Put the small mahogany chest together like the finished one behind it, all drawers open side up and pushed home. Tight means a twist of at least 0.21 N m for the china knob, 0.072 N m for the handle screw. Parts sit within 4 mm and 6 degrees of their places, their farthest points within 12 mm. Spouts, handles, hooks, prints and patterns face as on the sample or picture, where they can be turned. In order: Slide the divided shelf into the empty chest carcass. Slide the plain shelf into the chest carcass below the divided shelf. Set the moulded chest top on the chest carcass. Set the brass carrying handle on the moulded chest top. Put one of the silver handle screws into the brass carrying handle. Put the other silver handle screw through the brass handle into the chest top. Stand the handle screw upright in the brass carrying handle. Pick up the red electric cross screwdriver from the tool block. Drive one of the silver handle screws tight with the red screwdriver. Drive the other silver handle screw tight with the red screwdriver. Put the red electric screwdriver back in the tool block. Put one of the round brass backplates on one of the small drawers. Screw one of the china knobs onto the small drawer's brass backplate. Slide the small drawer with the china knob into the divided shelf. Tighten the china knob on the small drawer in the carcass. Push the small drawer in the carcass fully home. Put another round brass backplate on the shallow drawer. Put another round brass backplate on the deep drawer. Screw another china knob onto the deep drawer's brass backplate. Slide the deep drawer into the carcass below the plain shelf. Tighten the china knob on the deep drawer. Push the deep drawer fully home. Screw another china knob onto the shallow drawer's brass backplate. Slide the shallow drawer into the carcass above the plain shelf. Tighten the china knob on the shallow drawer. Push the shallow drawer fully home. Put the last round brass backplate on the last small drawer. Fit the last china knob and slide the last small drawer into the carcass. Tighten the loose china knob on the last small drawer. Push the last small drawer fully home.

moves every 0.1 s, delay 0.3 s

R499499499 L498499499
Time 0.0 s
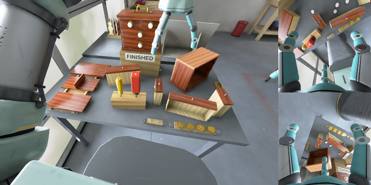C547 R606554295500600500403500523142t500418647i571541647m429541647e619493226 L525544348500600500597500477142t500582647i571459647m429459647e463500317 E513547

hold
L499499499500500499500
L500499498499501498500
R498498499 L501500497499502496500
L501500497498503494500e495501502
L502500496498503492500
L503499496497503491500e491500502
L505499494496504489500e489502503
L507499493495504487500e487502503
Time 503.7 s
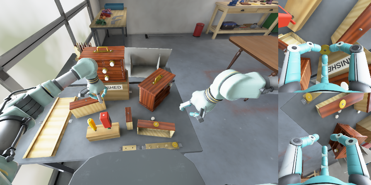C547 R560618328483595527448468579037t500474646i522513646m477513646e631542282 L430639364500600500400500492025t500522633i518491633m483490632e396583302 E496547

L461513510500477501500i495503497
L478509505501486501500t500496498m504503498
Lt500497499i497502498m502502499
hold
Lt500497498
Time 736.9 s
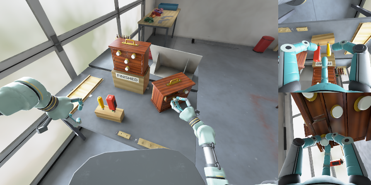C547 R558644363457500590434568469026t500479645i519503645m487518645e575644240 L426618320512595529401515492043t500530633i525485632m475485633e363575264 E496547

R501499499502501497500
R501499499510501480500
R501499499519501460500i500499500
R501499499526500444500t500499500i501503500m497498500
R500499499529500438500t500497501i501505501m495496501e481504505
R501499499530500436500t500497501i501507501m494496501
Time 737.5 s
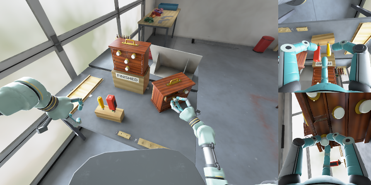C547 R559644363458500591448582476025t500480645i520504645m487518645e574644240 L426617320512595529401515492043t500530633i525485632m475485633e363575264 E496547

R500499499528500440500t500497501i501505501m495497501
R501499499520500457500m497498501
R501498499511500477500i501502501m498499501
hold
hold
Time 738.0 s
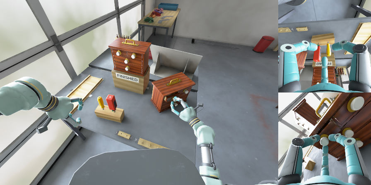C547 R559644363458500591532593515031t500477646i521511646m480513646e567645241 L427617320512595529401515492043t500530633i525485632m475485633e363575264 E496547

hold
Rt500503500i496498500m503497500
Rt500509500i495498500m504497500
Rt500504500i495498500m504497500
Rt500504500i495497500m505497500
Rt500501500i497498500m501499500
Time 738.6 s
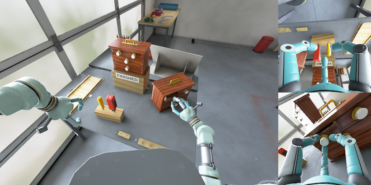C547 R559644363458500591536592517028t500478646i519511647m481511647e567645241 L426617320512595529401515492043t500530633i525485632m475485633e363575264 E496547

Rt500512495i487492493m514492493
Rt500522488i475486482m526485482
Ri475486482
Rt500519489i477487484m523486484
Rt500518490i478487485
hold
Rt500519490i477486484m524486484
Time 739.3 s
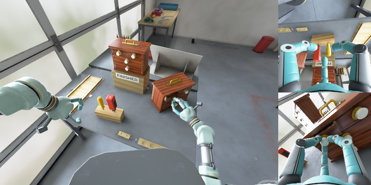C547 R559644363458500591535592517018t500484646i514508646m485509646e567645241 L426617320512595529401515492043t500530633i525485632m475485633e363575264 E496547

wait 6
R501499499499500502500
R501499499494500513500e499500501
R501499499488500526500
R501499499483500537500m523485484
R501499499481500541500
R501499499480500542500t500520489i472490482m520481484e510498499
R501499499481500540500t500523487i467490479m520478482
R501500499486500529500t500525485i462491475m520475480
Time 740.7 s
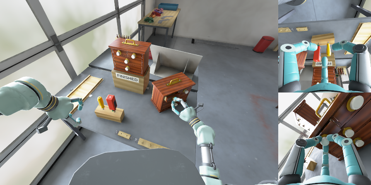C547 R559644363458500591501600501018t500484646i518504646m489512645e569645241 L427617320512595529401515492043t500530633i525485632m475485633e363575264 E496547

Rt500526484i460493474m519472479
Rt501525484i461496475m517470479
Rt501524485i462498476m516468479
Rt501524485i462499477m515467479
hold
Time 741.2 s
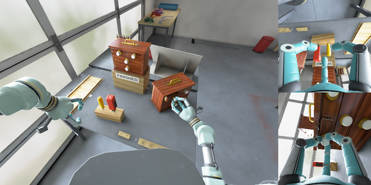C547 R559644363458500591465592484017t500485645i518499645m493515644e572645240 L426618320512595529401515492043t500530633i525485632m475485633e363575264 E496547

Rt501513494i479496489m512483490
Rt500501500i500499500m501500500
Rt500499500i501501500m499501500
Rt500497500i501502500m497500500
Rt500497500i502503500m496500500
Rt500493500i504507500m491501501
Rt500492500i503510500m489499501
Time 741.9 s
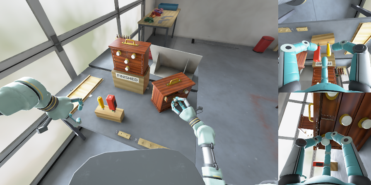C547 R559644363458500591465592484022t500483646i521499646m493517645e572645240 L427618320512595529401515492043t500530633i525485632m475485633e363575264 E496547

Rt500495500i501509500m490497501
Ri499506501m494497501
Ri499503501m497498501
Ri499502501m498499501
hold
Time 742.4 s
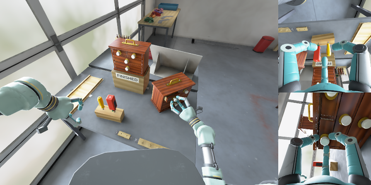C547 R559644363458500591465592484035t500474646i523510646m480515646e572645240 L426617320512595529401515492043t500530633i525485632m475485633e363575264 E496547

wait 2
R500499499504500491500
R500499499512500475500
R500500499519500460500
R500500499523500451500e484503505
R500500499524500448500
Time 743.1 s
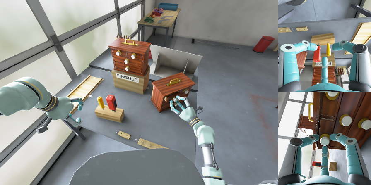C547 R559644363458500591474596488036t500474646i522513647m478513647e571645240 L426617320512595529401515492043t500530633i525485632m475485633e363575264 E496547

R500499499525500448500
R501499499525500448500
R501499499525500448500e486501505
R500499503520500456500
R496498509513500472500
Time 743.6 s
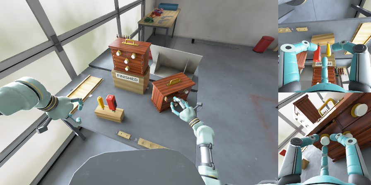C547 R559645363458500591551583524036t500474646i522513647m478513647e566646241 L427617320512595529401515492043t500530633i525485632m475485633e363575264 E496547

R493499515
R491499518
R492499517
R494499514
R496499509
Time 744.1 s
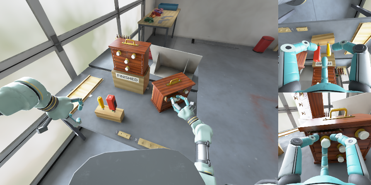C547 R557645367458500591574558534036t500474646i522513647m478513647e562646246 L426618320512595529401515492043t500530633i525485632m475485633e363575264 E496547

hold
Rt500500501
Ri500501500
hold
hold
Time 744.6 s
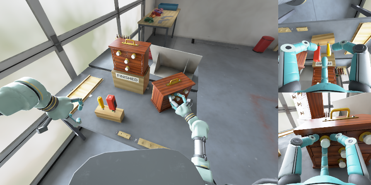C547 R555645371458500591574558534035t500474646i522512647m478513647e561646250 L426617320512595529401515492043t500530633i525485632m475485633e363575264 E496547

R505499490t500497500i502501500m497501500
R512498477
R520497464e510502469
R527493458
R535488457m501500500
R541483459m501500500
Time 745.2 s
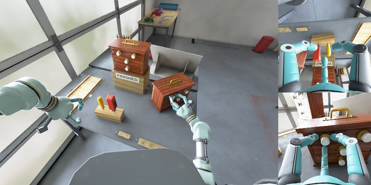C547 R559644363458500591574558534040t500472647i524514647m475514647e563646244 L427618320512595529401515492043t500530633i525485632m475485633e363575264 E496547

R545481460
R545480462e533490469
R542482465e528490472
R535484471
R523489480
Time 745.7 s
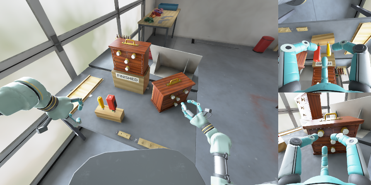C547 R574639348458500591574558534040t500472647i524514647m476514647e575644229 L426617320512595529401515492043t500530633i525485632m475485633e363575264 E496547

R511493490
hold
hold
hold
hold
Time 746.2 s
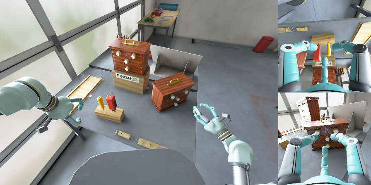C547 R583635341458500591574558534040t500472647i524514647m476514647e581641222 L426617320512595529401515492043t500530633i525485632m475485633e363575265 E496547

hold
hold
hold
hold
hold
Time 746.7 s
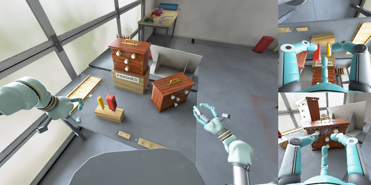C547 R583635341458500591574558534040t500472647i524514647m476514647e581641222 L426617320512595529401515492043t500530633i525485632m475485633e363575265 E496547

hold
hold
hold
hold
hold
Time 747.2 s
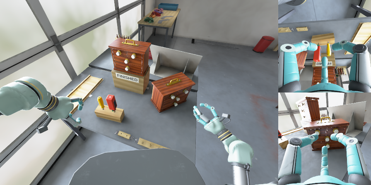C547 R583635341458500591574558534040t500472647i524514647m476514647e581641222 L426617320512595529401515492043t500530633i525485632m475485633e363575265 E496547

done
